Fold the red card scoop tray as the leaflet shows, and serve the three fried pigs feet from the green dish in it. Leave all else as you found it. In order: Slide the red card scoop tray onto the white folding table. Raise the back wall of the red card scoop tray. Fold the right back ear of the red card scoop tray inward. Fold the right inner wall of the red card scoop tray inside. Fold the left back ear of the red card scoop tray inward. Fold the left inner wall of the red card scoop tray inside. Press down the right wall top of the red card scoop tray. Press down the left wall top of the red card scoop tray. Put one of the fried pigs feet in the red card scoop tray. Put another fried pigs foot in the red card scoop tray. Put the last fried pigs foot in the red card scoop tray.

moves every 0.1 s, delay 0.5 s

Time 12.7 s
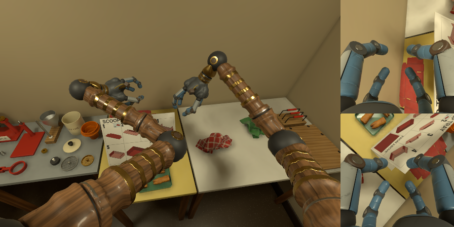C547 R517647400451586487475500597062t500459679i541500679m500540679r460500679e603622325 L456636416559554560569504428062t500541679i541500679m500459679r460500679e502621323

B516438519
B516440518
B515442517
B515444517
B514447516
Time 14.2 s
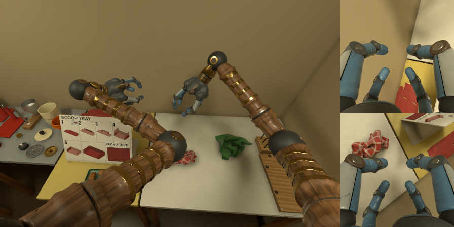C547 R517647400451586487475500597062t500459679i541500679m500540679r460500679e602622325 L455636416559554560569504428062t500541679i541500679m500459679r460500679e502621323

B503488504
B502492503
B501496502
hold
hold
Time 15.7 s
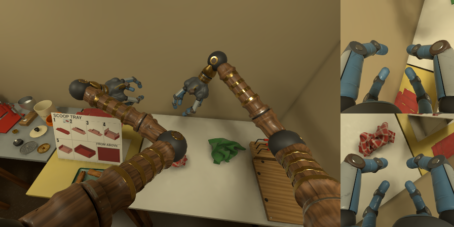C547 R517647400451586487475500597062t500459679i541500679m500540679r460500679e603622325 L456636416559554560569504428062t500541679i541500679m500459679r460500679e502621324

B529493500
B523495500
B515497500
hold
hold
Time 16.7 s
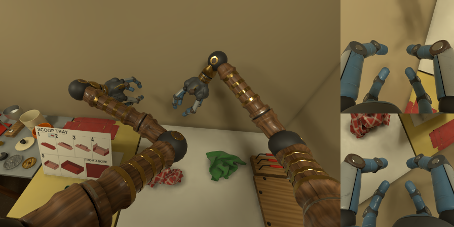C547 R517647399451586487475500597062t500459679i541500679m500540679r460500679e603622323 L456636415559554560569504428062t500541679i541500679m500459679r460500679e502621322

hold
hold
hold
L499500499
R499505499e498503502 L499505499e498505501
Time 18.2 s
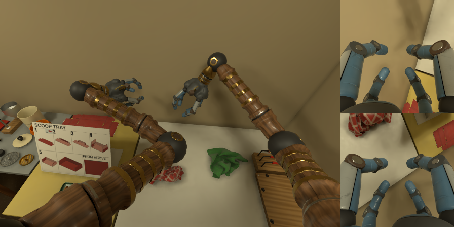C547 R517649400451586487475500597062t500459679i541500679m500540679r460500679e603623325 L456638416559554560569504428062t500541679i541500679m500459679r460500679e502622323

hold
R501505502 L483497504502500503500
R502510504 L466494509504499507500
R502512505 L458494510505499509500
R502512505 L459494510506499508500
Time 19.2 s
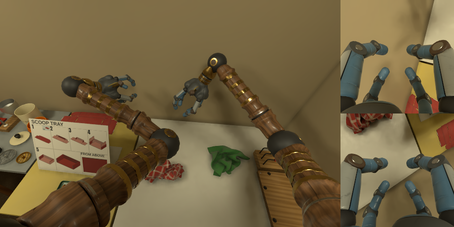C547 R518651402451586487475500597062t500459679i541500679m500540679r460500679e602623325 L444634419554557562569513429062t500541679i541500679m500459679r460500679e494623327

R503511505501501499500 L461493510506499508500e474501509
R503511504 L460494510506498508500e475500508
R503511504 L461493509506498508500e476500508
R503511504 L461493509506498508500e476500507
R503510504 L464494508505498508500e477500506
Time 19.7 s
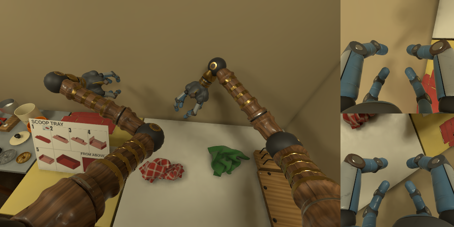C547 R520657405451586487476501597062t500459679i541500679m500540679r460500679e602624325 L422631426544558569567531432062t500541679i541500679m500459679r460500679e481623334

R502506502 L478496505503499505500
hold
L501498499501499501500
hold
hold
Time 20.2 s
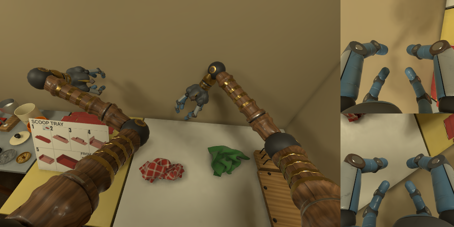C547 R522664408452587488476500597062t500459679i541500679m500540679r460500679e601625324 L401628432534556575562547437062t500541679i541500679m500459679r460500679e467623339

hold
hold
R500499499 L500499498
L501498498
L501498498
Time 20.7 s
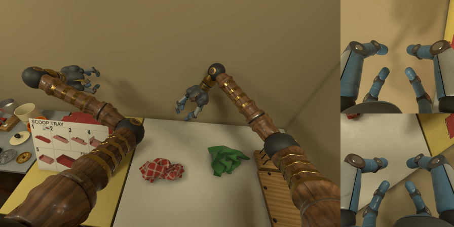C547 R522666409452587488476500597062t500459679i541500679m500540679r460500679e601625324 L395627433530556577560552439062t500541679i541500679m500459679r460500679e463623340

hold
hold
hold
Le492510496
Le484522490
Le480527487
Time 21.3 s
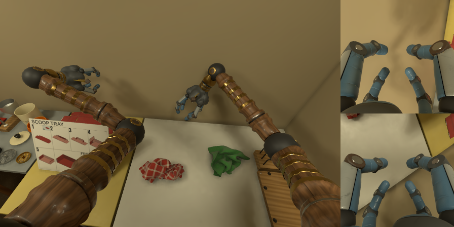C547 R522666409452587488476500597062t500459679i541500679m500540679r460500679e601625324 L395627433530556577560552439062t500541679i541500679m500459679r460500679e464623340

Le479525487
Le478523487
Le478522486
Le477520486
Le477518487
Le477517487
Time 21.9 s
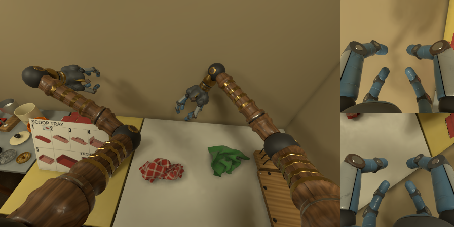C547 R522666409452587488476500597062t500459679i541500679m500540679r460500679e601625324 L395627433530557577560552439062t500541679i541500679m500459679r460500679e458631336

Le477515487
Le477513487
Le477512487
Le477511487
Le477509488
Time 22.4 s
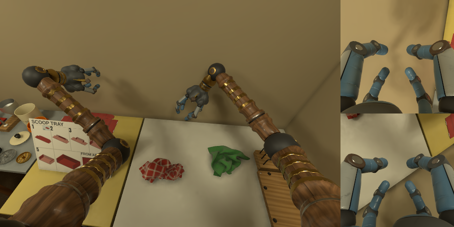C547 R522666409452587488476500597062t500459679i541500679m500540679r460500679e601625324 L395627433530557577560551439062t500541679i541500679m500459679r460500679e447642329

Le477508488
Le477507489
Le478506489
Le483503492
hold
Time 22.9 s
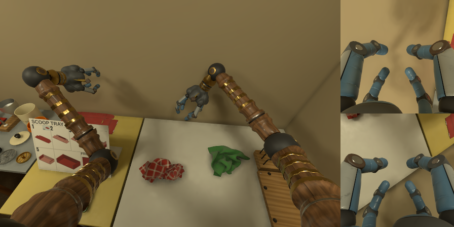C547 R522666409452587488476500597062t500459679i541500679m500540679r460500679e601625324 L395627433530557577560551439062t500541679i541500679m500459679r460500679e434650321

hold
hold
L500503494497506503500
L499507490493512507500
L498509488491513509500
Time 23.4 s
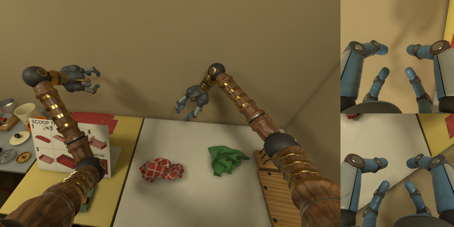C547 R522666409452587488476500597062t500459679i541500679m500540679r460500679e601625324 L395627433530556577560552439062t500541679i541500679m500459679r460500679e423653315

L499509489491513509500
L499509489491514509500
L498508489491514509500
L499509489491514509500
L499509490491513508500e480486506
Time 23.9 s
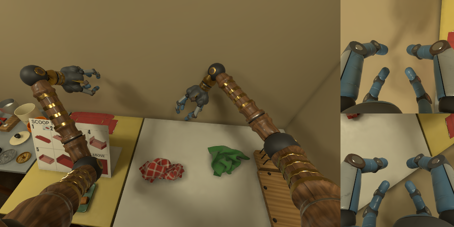C547 R522666409452587488476500597062t500459679i541500679m500540679r460500679e601625325 L395629431533561572552551432062t500541679i541500679m500459679r460500679e420652316

L499508492491512508500e467486499
L497508492492512508500e459486494
L497509491492513508500e458484492
L498510491492513508500e460480494
L498511491492513508500e464477496
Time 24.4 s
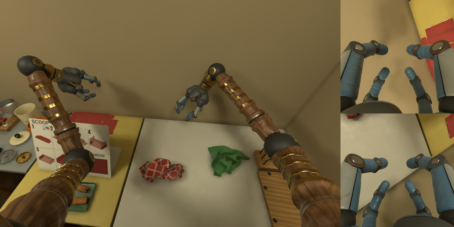C547 R522666409452587488476500597062t500459679i541500679m500540679r460500679e601625324 L394636425537577551524545414062t500541679i541500679m500459679r460500679e413645320

L497511492491513508500e469475499
L493510493491513508500e472472503
L487510493492513508500e476471505
L480511494492514508500e480470506
L475512495492514508500e484469509
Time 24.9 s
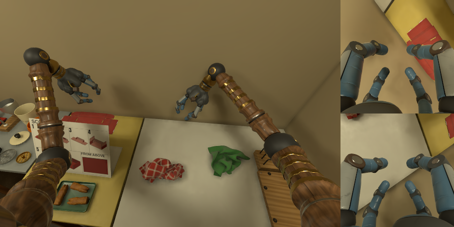C547 R523666409452587488476500597062t500459679i541500679m500540679r460500679e601625324 L393642421533590529496532405062t500541679i541500679m500459679r460500679e393638317

L471511496491513508500e485465510
L467511496492513509500e484462510
L464512497492513509500e486459510
L463512496492513509500e491459512
L473507497495509507500e498473511
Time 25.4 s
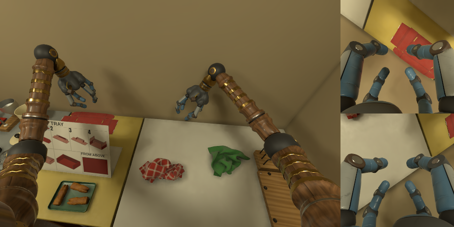C547 R523666409452587488476500597062t500459679i541500679m500540679r460500679e601625324 L386649416523597506468513406062t500541679i541500679m500459679r460500679e378624317

L490501498
hold
hold
hold
hold
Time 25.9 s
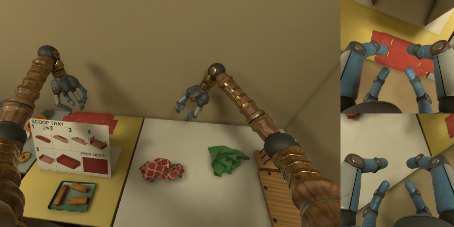C547 R523666409452587488476500597062t500459679i541500679m500540679r460500679e601625324 L366657414506599485444491417062t500541679i541500679m500459679r460500679e370604321

hold
R502499499 L503498499
hold
hold
R501499498
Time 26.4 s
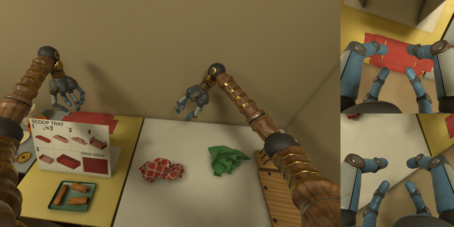C547 R523666409452587488476500597062t500459679i541500679m500540679r460500679e601625324 L363658414503599484442489419062t500541679i541500679m500459679r460500679e369602321

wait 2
Le499488504
Le495481503
Le494478503
L501498498e495477504
Le496477504
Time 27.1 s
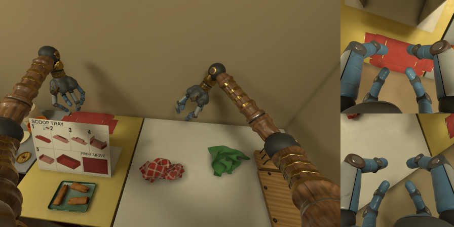C547 R523666409452587488476500597062t500459679i541500679m500540679r460500679e602625324 L364658414503599484442489419062t500541679i541500679m500459679r460500679e369603321

Le498479505
Le499479505
Le500477506
Le501477506
Le503479507
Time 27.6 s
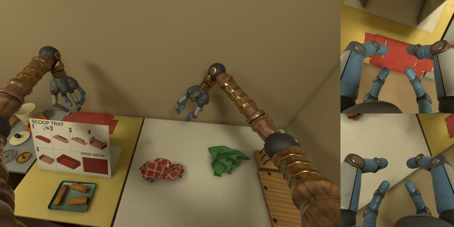C547 R523666409452587488476500597062t500459679i541500679m500540679r460500679e602625324 L364658414502599484442488419062t500541679i541500679m500459679r460500679e365594320

Le504479507
Le506478509
Le507480509
Le509484509
Le508494508
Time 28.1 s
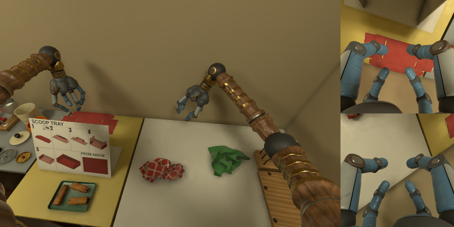C547 R523665409452587488476500597062t500459679i541500679m500540679r460500679e602625324 L364658414502599484442488419062t500541679i541500679m500459679r460500679e362582320

Le506498507
hold
L501498498500500500500
hold
Re500495503
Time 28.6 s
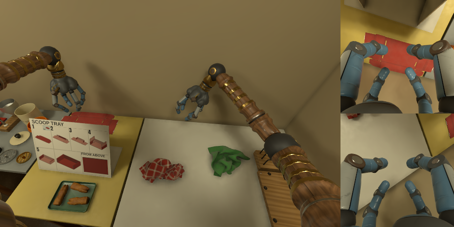C547 R523666409452587488476500597062t500459679i541500679m500540679r460500679e601625324 L364658414503599484442488419062t500541679i541500679m500459679r460500679e362571321

Re507487505
Re512480507
Re513476507
Re512475507
Re511474507
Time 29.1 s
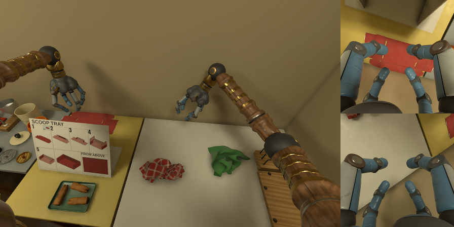C547 R523666409452587488476500597062t500459679i541500679m500540679r460500679e602625324 L364658414503599484442488419062t500541679i541500679m500459679r460500679e362569322

Re509474508
Re508472508
Re506472508
Re504472508
Re502473508
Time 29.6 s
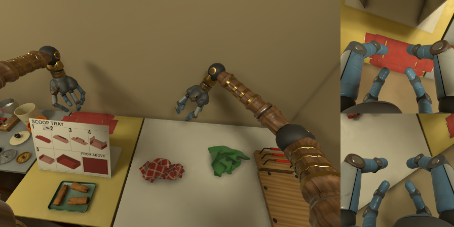C547 R523666409452587488476500597062t500459679i541500679m500540679r460500679e609616326 L364658414503599484442488419062t500541679i541500679m500459679r460500679e362569321

Re501473507
Re499474507
Re497472508
Re496477506
hold
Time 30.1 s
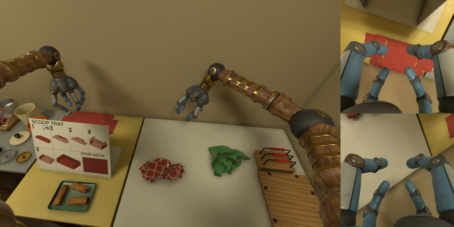C547 R523666409452587488476500597062t500459679i541500679m500540679r460500679e615601329 L364658414503599484442488419062t500541679i541500679m500459679r460500679e362569321

hold
hold
hold
R501512499e493507502 L501520498
R501525499500501500500e490515503 L500541498
